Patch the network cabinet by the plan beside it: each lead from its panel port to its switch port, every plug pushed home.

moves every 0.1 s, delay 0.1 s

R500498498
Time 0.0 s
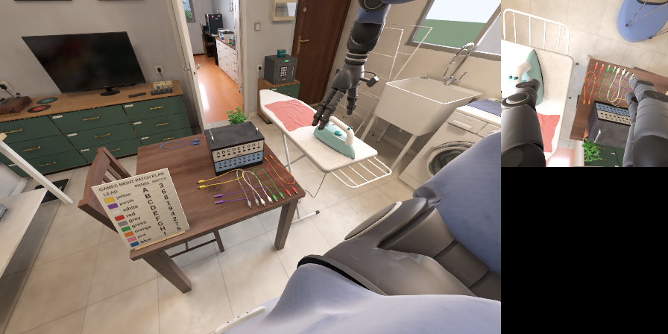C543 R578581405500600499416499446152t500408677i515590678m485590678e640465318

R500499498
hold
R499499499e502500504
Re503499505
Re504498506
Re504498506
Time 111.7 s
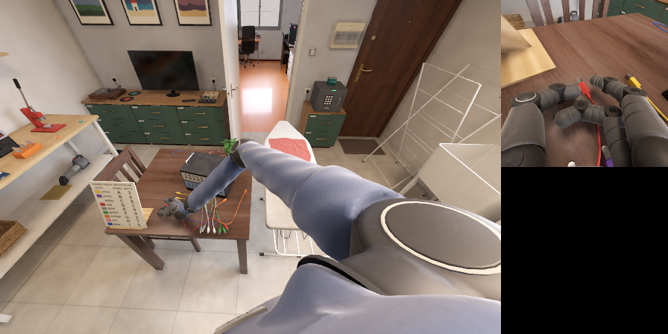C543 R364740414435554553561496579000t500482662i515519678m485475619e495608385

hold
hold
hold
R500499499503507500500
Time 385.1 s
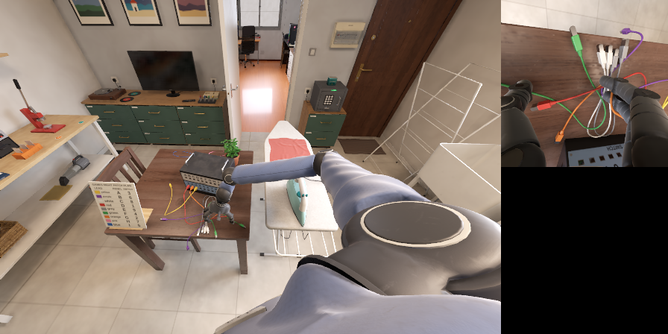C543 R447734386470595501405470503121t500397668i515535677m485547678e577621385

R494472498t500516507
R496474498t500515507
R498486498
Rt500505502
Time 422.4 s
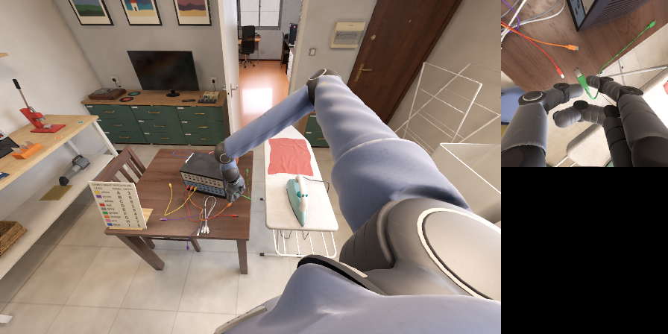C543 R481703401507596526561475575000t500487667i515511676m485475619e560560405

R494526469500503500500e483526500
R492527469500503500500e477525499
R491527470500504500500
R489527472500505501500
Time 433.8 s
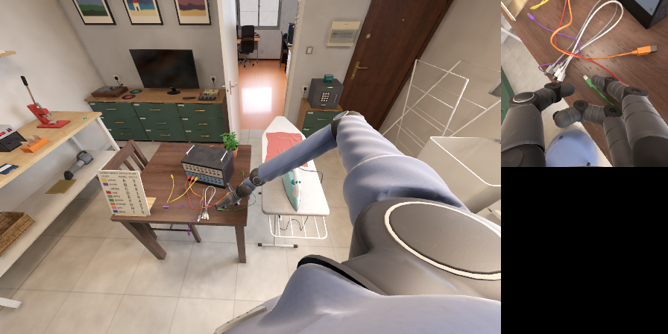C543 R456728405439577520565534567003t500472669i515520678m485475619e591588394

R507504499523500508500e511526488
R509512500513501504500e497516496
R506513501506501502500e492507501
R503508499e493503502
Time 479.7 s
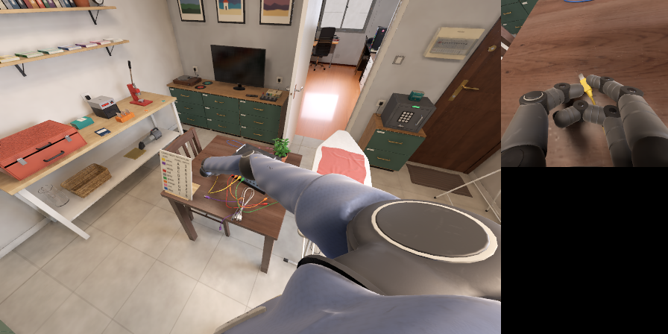C543 R433743500510566575592523468000t500488667i515512677m485475619e502621381

R502491496499498506500
R503482495498495511500
R503475493497493515500e558478526
R505468489496493517500
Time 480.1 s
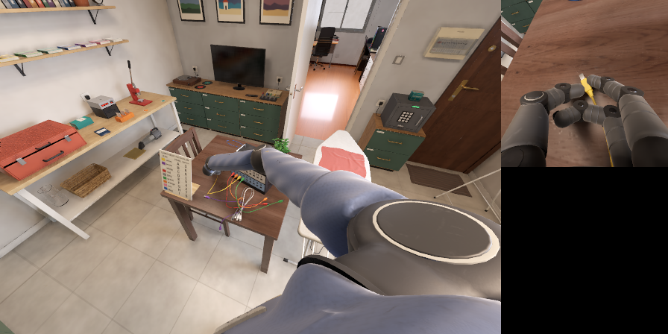C544 R434738498496568573590535472000t500489667i515513677m485475619e521614389

R504463482496493517500
R504459476497496514500
R503459469498500509500
R501460465498502506500
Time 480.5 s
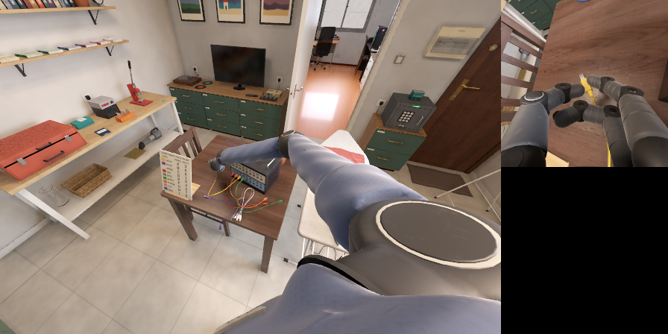C544 R434723488480569569583550474000t500489667i515513677m485475619e545605396

R502462463499503504500
R504466461499506505500
R505471459499512506500
R507476458500517507500
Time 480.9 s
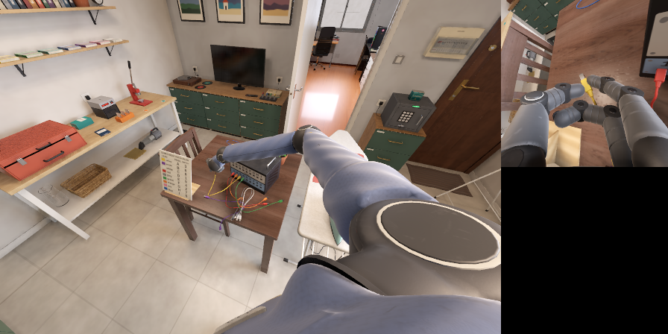C543 R436709472481569570576556466000t500489667i515513677m485475619e558602397

R508481457501521508500
R512488461501524509500
R514494466502527510500
R517499475503529511500e493551475
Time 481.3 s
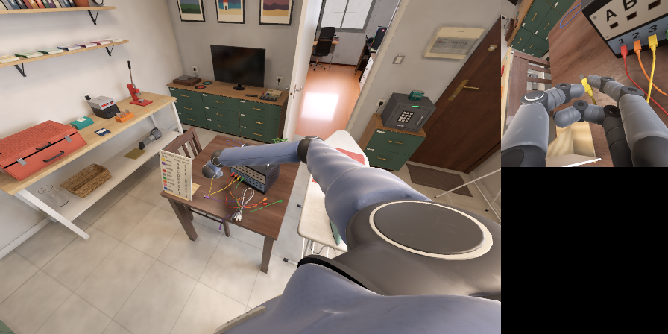C543 R442704456496567574552565445000t500489667i515513677m485475619e561616390

R519503483504529511500
R519505491507524513500
R516505496510517516500
R514501501512510517500
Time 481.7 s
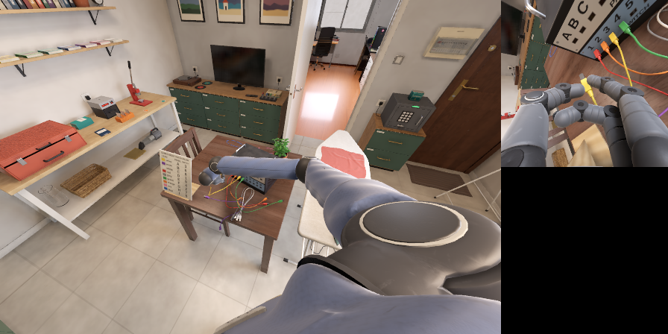C543 R450706452508561579517577438000t500489667i515513677m485475619e562627384

R510501502512504516500e511449527
R508501502511501515500e505449525
R507500502510500514500e498454521
R506500503510499514500e489459518
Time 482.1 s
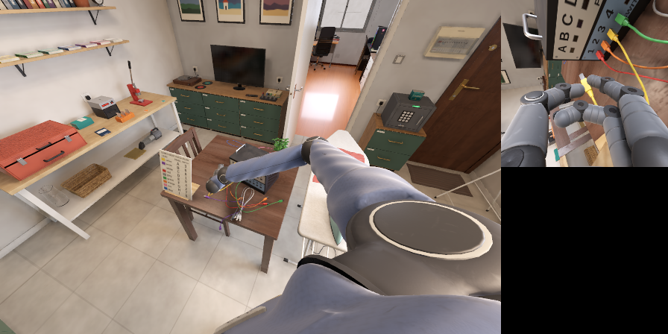C543 R453707454499549587496587451000t500489667i515513677m485475619e564607394

R506501503510499515500e480464516
R507502503510500515500e470471514
R506501504510500514500e466478510
R504500503508500510500e470488506
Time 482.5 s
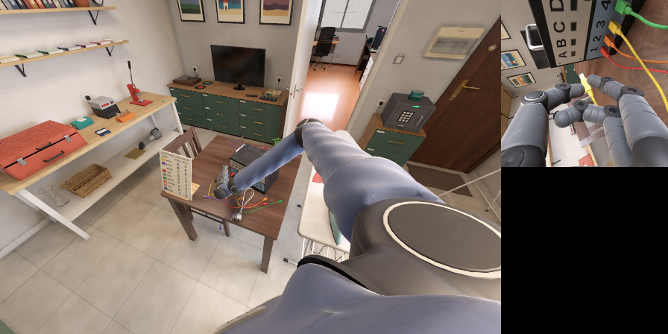C543 R456708456490534593477590464000t500489667i515513677m485475619e553593400

R503500501506500507500e477495502
R503500500505500506500
R502499499505500506500
R501500499504501506500
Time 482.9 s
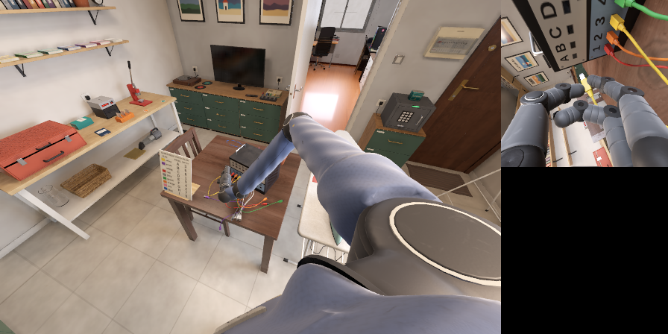C543 R457708457487526596468590471000t500489667i515513677m485475619e542589401

R501500500504501506500
R500501501504500506500e485512497
R500500501505500506500e492525493
R505501504506501507500e498540488
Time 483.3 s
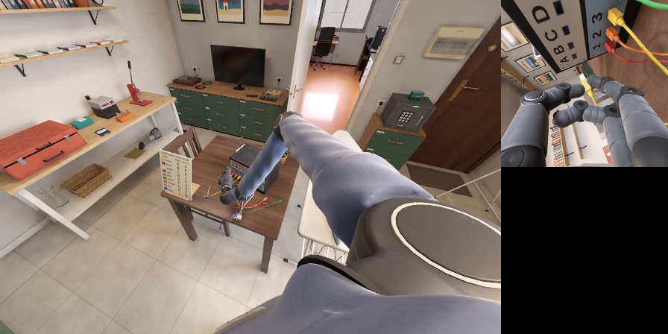C543 R457708459485520597460588476000t500489667i515513677m485475619e536592400

R512503513509501511500e496549483
R513504516511501513500e494548482
R509503511509500510500e495538485
R504501505506500505500e499525490
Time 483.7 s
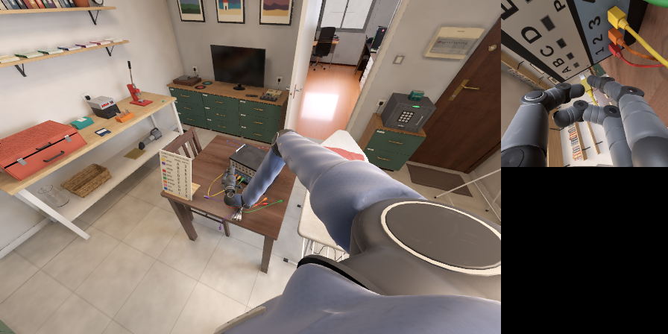C543 R461709464484507598446583485000t500489667i515513677m485475619e534608395

R503500502504500502500e504517493
hold
R501498499501500501500
hold
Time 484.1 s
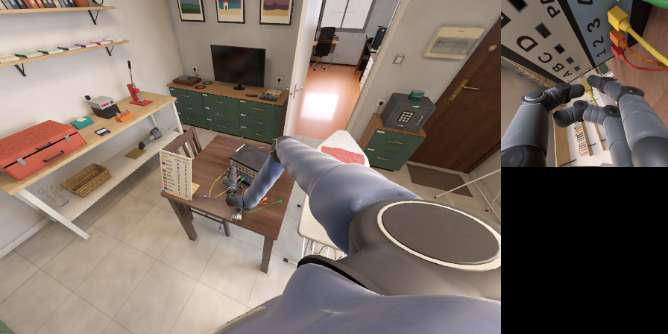C543 R462710466484504599444582488000t500489667i515513677m485475619e534611393

hold
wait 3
R499498497
hold
hold
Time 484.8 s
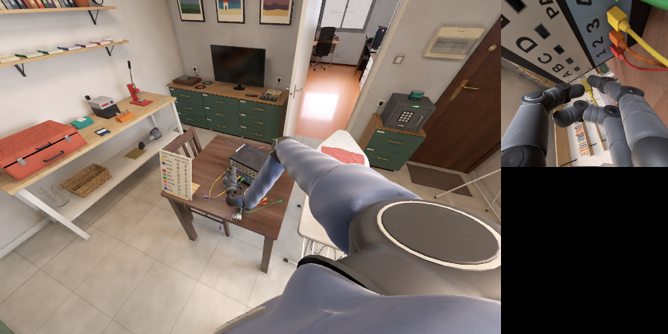C543 R462710466484504599444582488000t500489667i515513677m485475619e534612393

hold
R501497499499500499500e514502500
R502496501498500498500e522501501
R504496503498500497500e525500501
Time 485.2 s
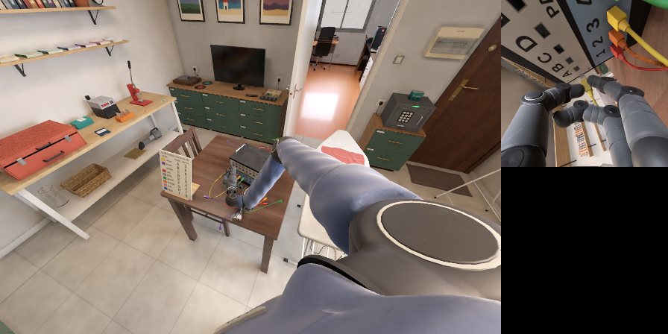C543 R462710466484505599445583487000t500489667i515513677m485475619e538611393

R503495503498500497500e524499501
R502495503498500498500e523501500
R501496502498500499500e521503499
R502497501499500499500e518504498
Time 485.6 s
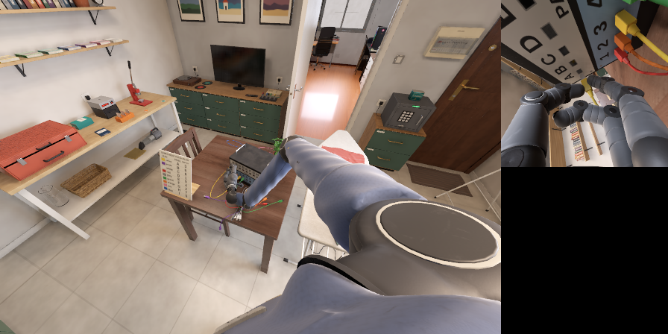C543 R463709468485509598448584484000t500489667i515513677m485475619e545611394

R501497499499499499500e515505497
hold
hold
hold
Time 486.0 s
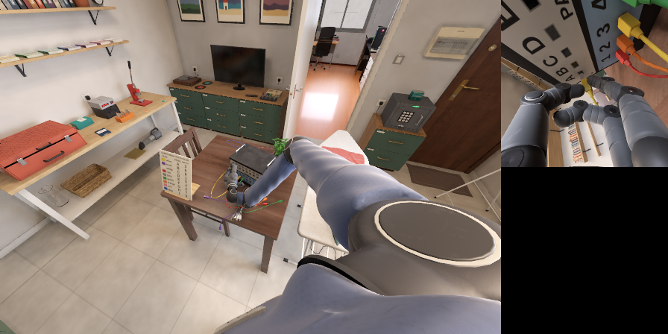C543 R463709468484510598449584483000t500489667i515513677m485475619e548612393

R501498500e510503498
R502498502499499499500e516505497
Re516506497
R500497500e511507496
Re510508495
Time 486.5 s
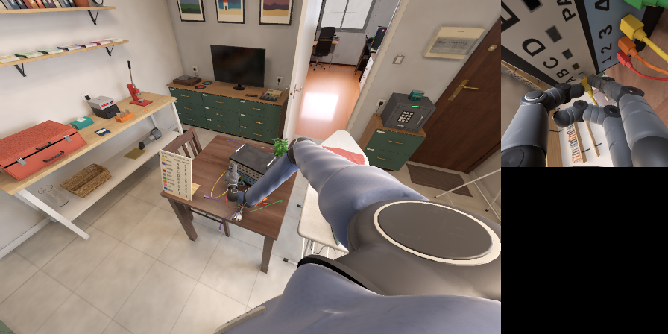C543 R464709469484511598449584482000t500489667i515513677m485475619e552614392

R501497499
R502498498e509509495
Re510510495
R501499498
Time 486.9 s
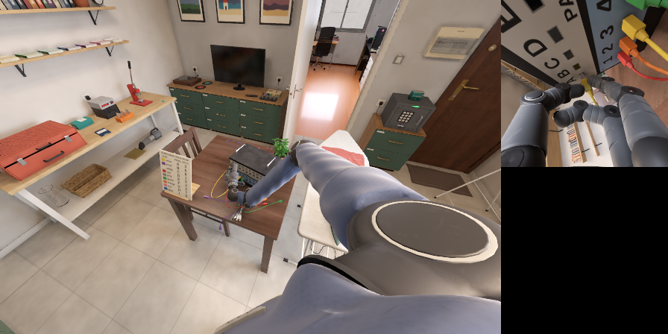C543 R465709470484511598450584482000t500489667i515513677m485475619e556617391

R499498500
R499498501
R499498500
R500497500499500499500
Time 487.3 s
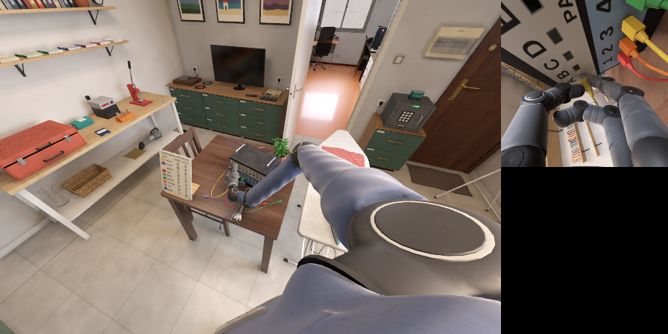C543 R464709470484511598450584482000t500489667i515514677m485475619e556617391

R501497499498500498500
R502497499500500499500
R502498499502500502500
R501499499503500503500
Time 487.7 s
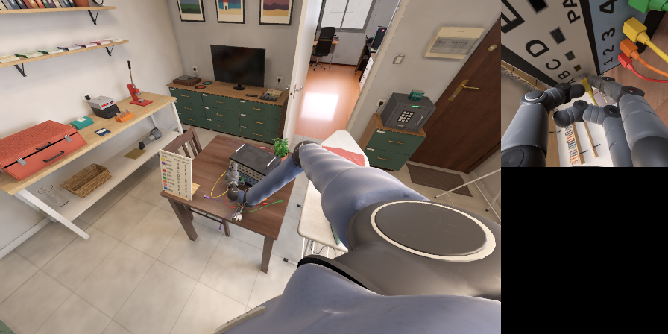C543 R465708470484512598450585481000t500490666i515514677m485475619e556616391

R500499499502500503500
R500499500501500501500
R500498500499500498500
hold
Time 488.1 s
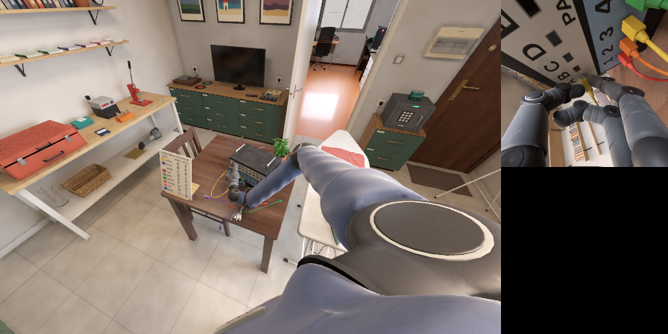C543 R465709470483510598448584483000t500490666i515514677m485475619e556617391

hold
hold
R500498501498500497500
R500497502497500496500
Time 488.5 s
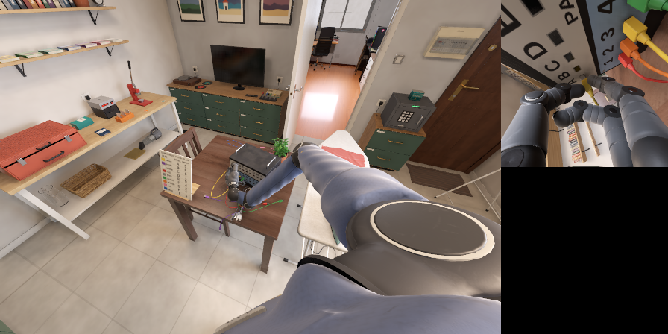C543 R465709470483511598450584482000t500490666i515514677m485475619e557616391

R502497501500500501500
R502498501503500505500
R501499502501500501500
R500498503497500495500
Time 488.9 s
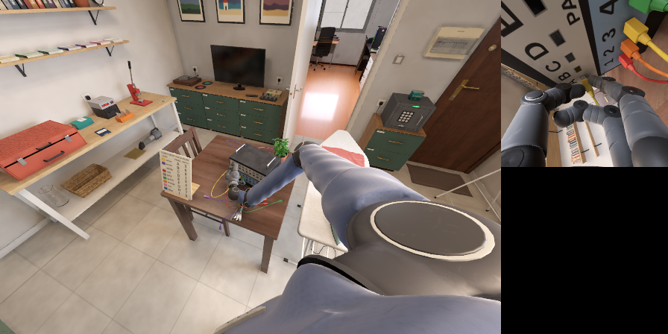C543 R465709471483511598449584482000t500490666i515515677m485475619e557617391

R501497502499500498500
R502498501503500504500e494505498
hold
R500498502500500499500
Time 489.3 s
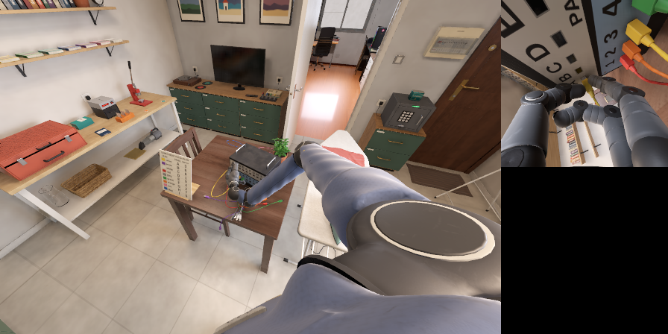C543 R465709471483511598449584482000t500491666i515515677m485475619e556616391

hold
hold
hold
Rt500489501i500507500
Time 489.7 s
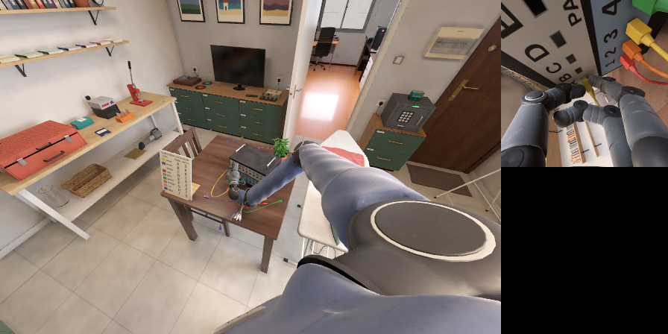C543 R465709472484512598450585481000t500491666i515515677m485475619e557616392

Rt500484504i500509499
Rt500486502
Rt500485503i500509501
Rt500486501i500503501
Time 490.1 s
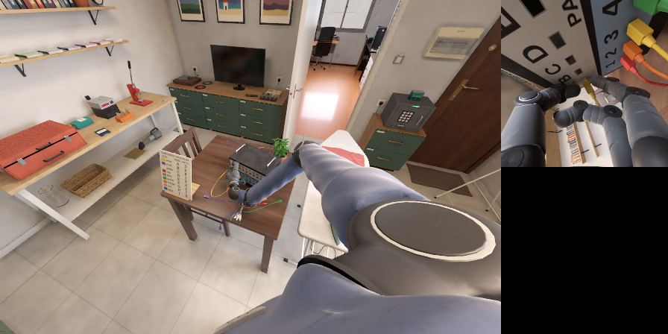C543 R465709472484512598450585481000t500480667i515523676m485475619e557616391

Rt500488500i500500502
Rt500489498i500497501
Rt500490498
R502497501t500489499
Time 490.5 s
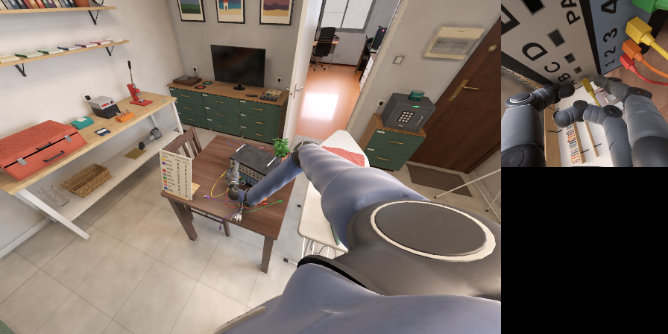C543 R465709472484511598450585482006t500471665i515524678m485475619e557616391

Rt500490500
Rt500492503
Rt500495505
R503496499499500501500t500499507
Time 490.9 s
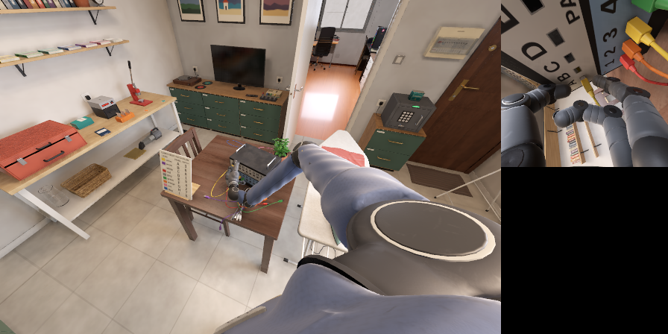C543 R465709472484511598451585482009t500466664i515523678m485475619e556616391

R508496491498500503500t500502508
R512496483498501507500t500503507e518506495
R511497481496503517500t500502504e524516489
R506497483494505527500t500499500e524518487
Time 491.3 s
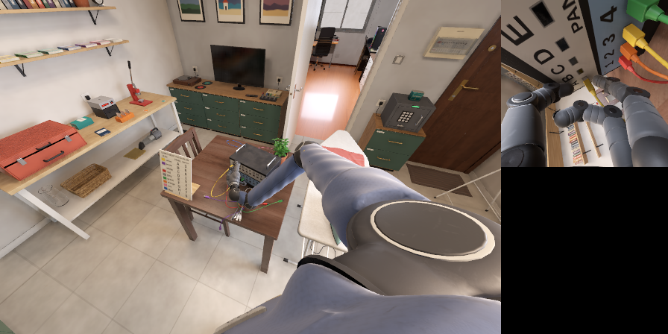C543 R468708467485513598444581481006t500470672i515523678m485475619e562618389

R503496485493506535500t500497498e520516488
R500496484492508541500e518516487
R499498483491510545500t500498498e517519485
R498497483491511547500t500499499e516519485
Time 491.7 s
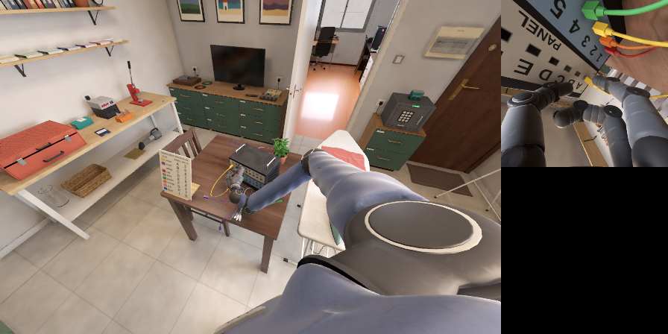C543 R469707461487518598409538481008t500468670i515523678m485475619e569625384

R497497483491511547500e514519485
R496497483492512547500e512520484
R495497484492513547500e509521483
R494497484492514547500e507521483
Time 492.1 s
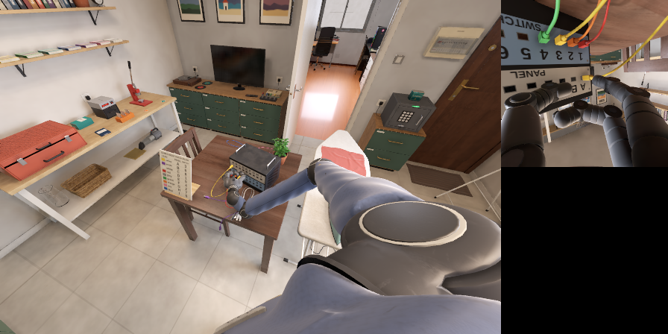C543 R468707455490524597405469498009t500467670i515523678m485475619e574634378

R494497484493514547500e505521483
R492499484494515546500e502523482
R491500487494516546500e500524481
R489502493494517546500e497524480
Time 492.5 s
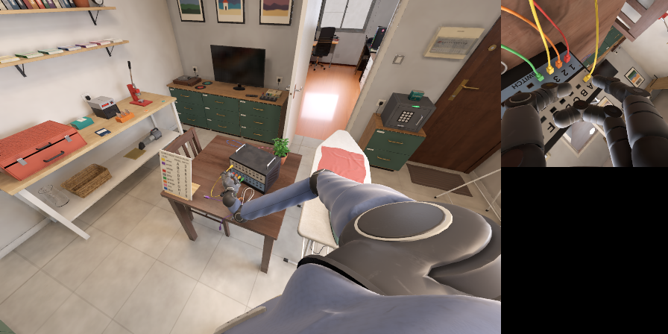C543 R465707449493529595448417522009t500467670i515523678m485475619e575643370

R488504499494517546500e496523480
R489505504494518546500e495524479
R491504507495519545500e495524477
R492505509495519545500e494525475
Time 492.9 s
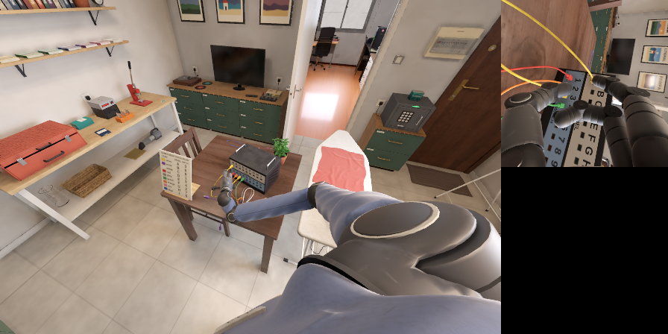C543 R461709450496535594519408535009t500467670i515523678m485475619e572653361

R492505510495519544500e492526474
R492504510496520544500e488527472
R493503508497518538500e486524474
R495501504498511523500e492514484
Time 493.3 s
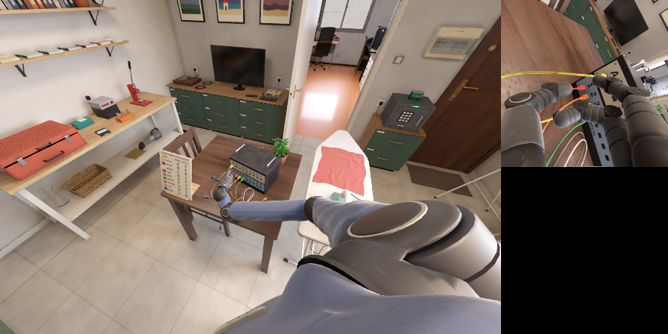C543 R457712455499540591578443526009t500467670i515523678m485475619e567664350

hold
hold
R501499498501500500500
hold
